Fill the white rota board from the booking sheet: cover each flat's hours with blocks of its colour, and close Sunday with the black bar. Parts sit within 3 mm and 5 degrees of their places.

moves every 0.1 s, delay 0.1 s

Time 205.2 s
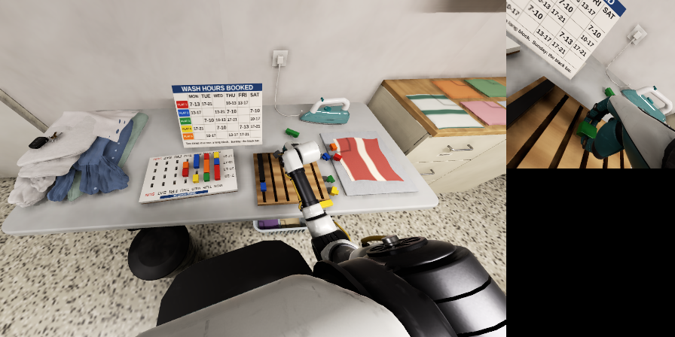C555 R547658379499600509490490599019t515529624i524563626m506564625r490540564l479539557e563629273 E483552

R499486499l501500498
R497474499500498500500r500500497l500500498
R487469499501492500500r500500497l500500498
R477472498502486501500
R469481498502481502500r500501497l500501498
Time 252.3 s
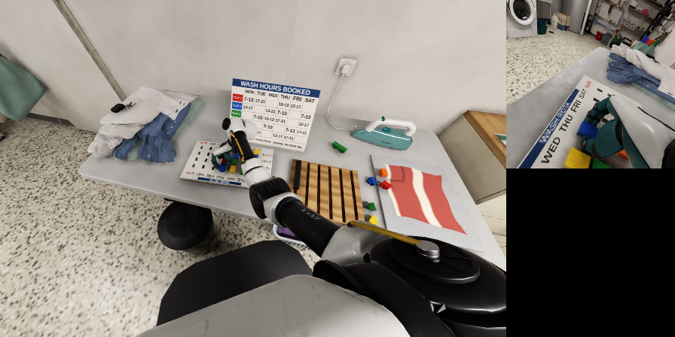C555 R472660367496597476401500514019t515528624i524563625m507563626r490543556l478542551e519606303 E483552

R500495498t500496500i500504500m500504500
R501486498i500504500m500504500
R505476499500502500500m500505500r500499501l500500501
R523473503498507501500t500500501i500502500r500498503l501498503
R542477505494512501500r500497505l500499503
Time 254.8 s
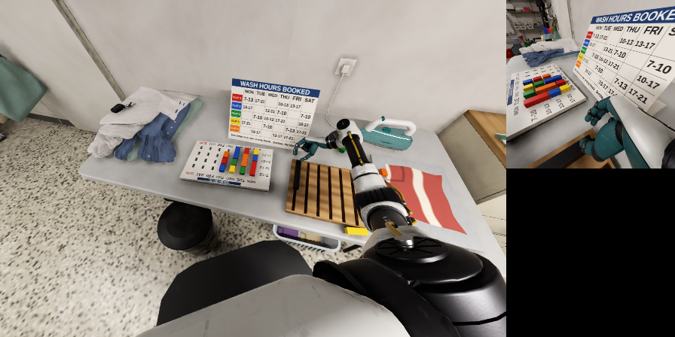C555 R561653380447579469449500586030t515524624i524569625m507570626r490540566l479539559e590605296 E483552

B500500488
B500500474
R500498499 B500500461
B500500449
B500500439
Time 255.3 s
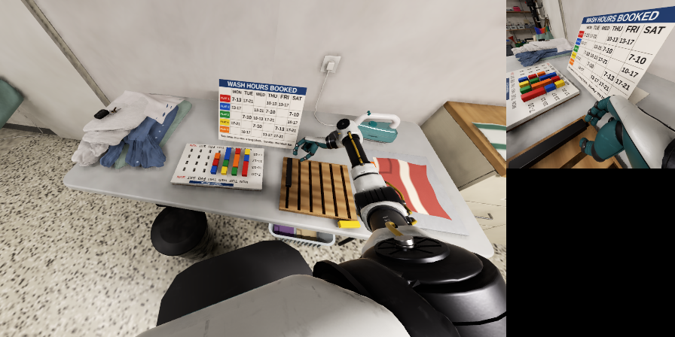C555 R561653380448579469449500586030t515524624i524569625m507570626r490540566l479539559e588605297 E483552

R499498498 B500500431
B500500427
B500500423
B500500423
B500500426
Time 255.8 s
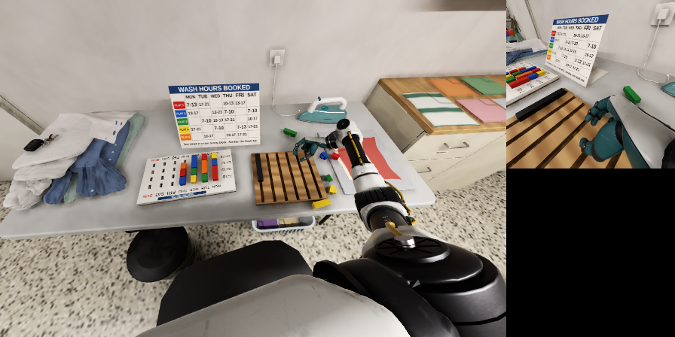C555 R561653380447579469449500586030t515524624i524569625m507570626r490540566l479539559e587605298 E483552

B500500434
B500500441
B500500451
B500500463
B500500476
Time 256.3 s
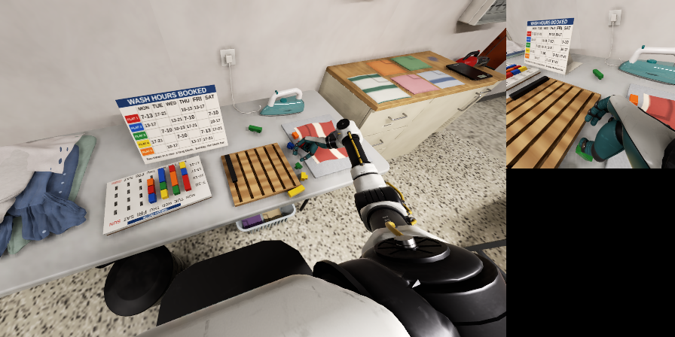C555 R561653380447579469449500586030t515524624i524569625m507570626r490540566l479539559e588605297 E483552

hold
hold
hold
R496506497501501500500t500498500i500502500m500501499 B500500500
R494514495
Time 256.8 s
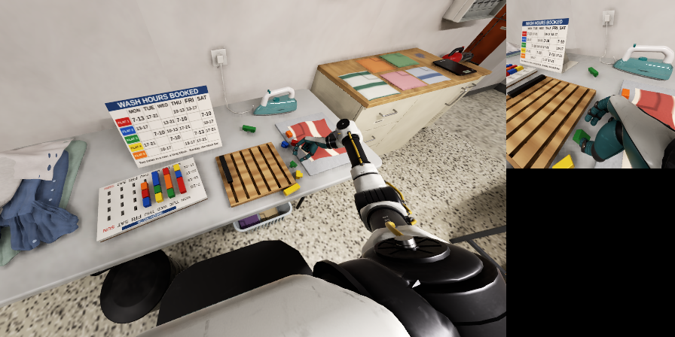C555 R561653380447579469449500586030t515524624i524569625m507570626r490540566l479539559e589605296 E483552

R493520494501501500500
R493519495m500501500
R494516496
R496511496
R498505498
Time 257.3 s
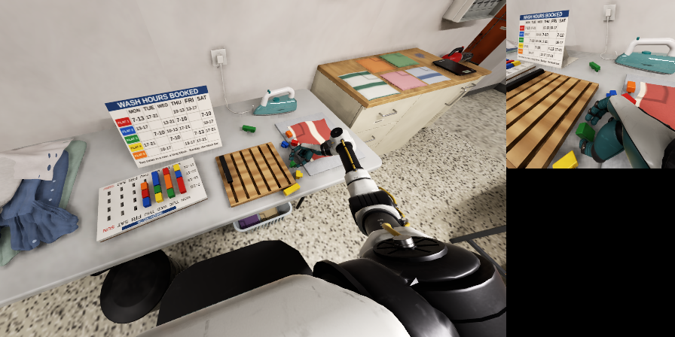C555 R558663378447579470450499587033t515523624i524571625m507571625r490540566l479539559e587608294 E483552

hold
hold
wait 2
Rt500504500i500496500m500496500
hold
Ri500496500m500495500
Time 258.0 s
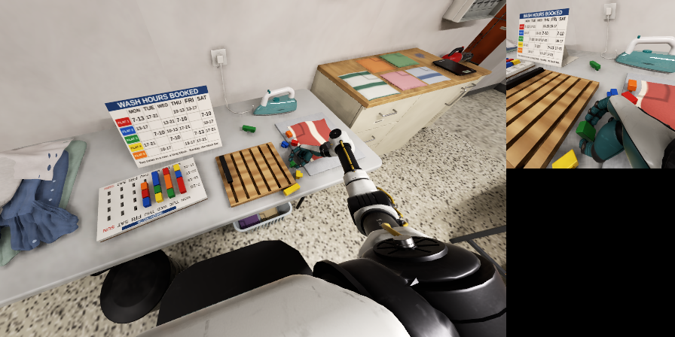C555 R558664378447579470450499587033t515523624i524571625m507571625r490540566l479539559e586609295 E483552

Rt500503500i500496500m500495500
Rt500503500i500496500m500496500
Ri500496500m500495500
Rt500498500i500496500m499500500
Rt500502500i500499500m500499500
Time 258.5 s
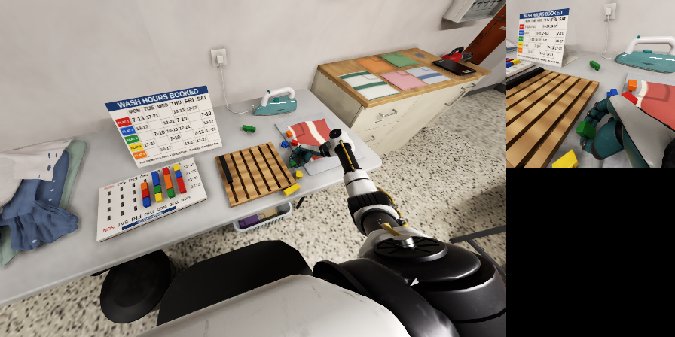C555 R558664378447579470450499587022t515527624i524564625m507564625r490540566l479539559e586609295 E483552

Rt501510498i499497499m500497498r500500498l500500499
Rt501517495i499495498m500493497r500500497l500500497
Rt501517495i499493498m499492497
Rt501516495i499492497m499491497r500500497
R499492499r500500497l501501498
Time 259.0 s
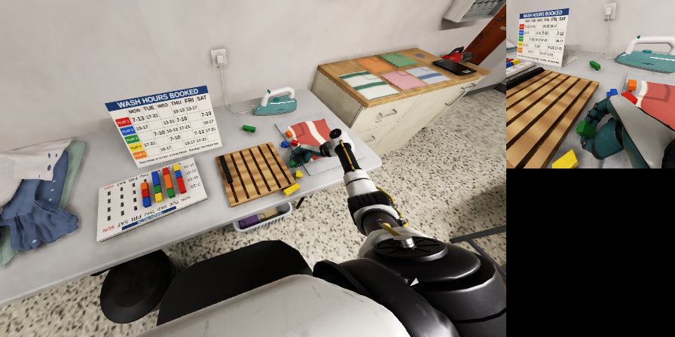C555 R558664378447579470450499587019t515529624i524564625m506563625r490540564l479540557e586609295 E483552

R499481499l501501498
R493469500502498498500i499492498m500492497r500500497l500501498
R481462503504495496500
R469464508507491493500r500501497l500500498
R461475511509488491500
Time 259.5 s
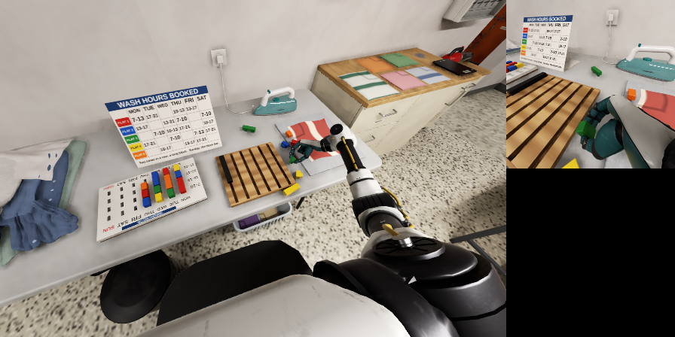C555 R556656378449581471449499586019t515529624i524563625m506563625r490540560l479541554e588608293 E483552

R458485512510487490500r500501498l500501498
R457492511511487490500
R458495511512487490500
R458497510512487491500r499501499l500500499
R458497510512486491500
